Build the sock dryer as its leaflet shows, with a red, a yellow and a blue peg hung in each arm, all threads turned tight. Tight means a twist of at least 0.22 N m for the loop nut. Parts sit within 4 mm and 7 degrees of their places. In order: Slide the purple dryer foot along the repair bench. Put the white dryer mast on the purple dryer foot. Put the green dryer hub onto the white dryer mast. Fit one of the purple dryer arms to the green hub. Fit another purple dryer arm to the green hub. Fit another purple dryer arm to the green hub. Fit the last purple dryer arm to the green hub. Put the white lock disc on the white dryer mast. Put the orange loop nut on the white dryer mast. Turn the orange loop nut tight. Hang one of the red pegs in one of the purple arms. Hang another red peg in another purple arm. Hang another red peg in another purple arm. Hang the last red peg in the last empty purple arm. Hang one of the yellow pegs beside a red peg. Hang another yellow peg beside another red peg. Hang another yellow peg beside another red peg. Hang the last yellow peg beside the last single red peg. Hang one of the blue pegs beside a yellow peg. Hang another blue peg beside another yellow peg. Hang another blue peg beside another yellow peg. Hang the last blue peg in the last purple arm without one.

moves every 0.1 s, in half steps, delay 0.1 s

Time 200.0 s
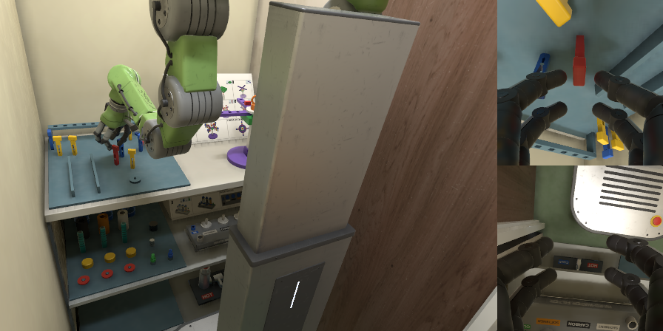C529 R544699484510598482421497439050t518467647i518533647m482533647r482467647e571594441 L397632499470594516453500412026t519521646i518479647m482479646r482521647e461586428

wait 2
Lt500496500i500505500m500505500r500495500
hold
Lt500496500i500506500r500495500
Lt500496500i500506500m500505500r500495500
Lt500496500i500506500m500505500r500495500
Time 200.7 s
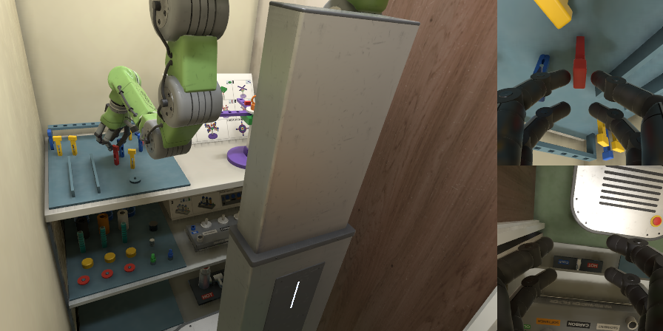C529 R544699484510598482421497439050t518467647i518533647m482533647r482467647e571594441 L397632499470594516453500412017t519517646i518484647m482484646r482516647e461586428

Lt500496500i500506500m500505500r500495500
Lt500496500i500506500m500505500r500495500
Lt500501500i500501499m500505500r500495500
Lt500501500m500505500r500495500
Li500500499m500505500r500495500
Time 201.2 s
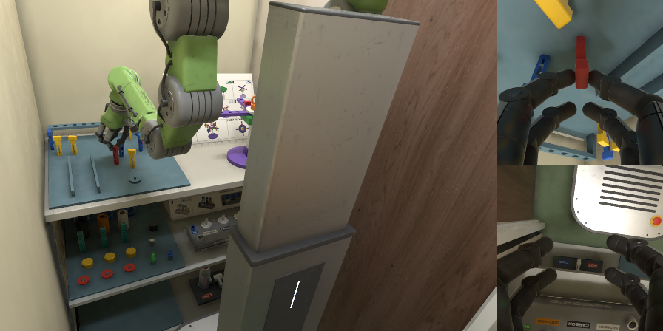C529 R544699484510598482421497439050t518467647i518533647m482533647r482467647e571594441 L397632499470594516453500412010t519514647i518488647m482490647r482509647e461586428

Lt500499499i500502499m500501499r500499499
Lt500488496i500517493m500514493r500486493
Lt500478490i500530484m500527483r500473483
Lt500472485i500538475m500535475r500465475
L502494498t500474485
